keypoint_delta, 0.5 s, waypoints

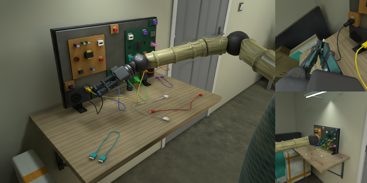R -165 419 838, -77 37 -52, -18 65 74, 9. Camera 589, 1 45 89, 100 -1 0

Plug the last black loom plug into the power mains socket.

R472510542479419514489422475
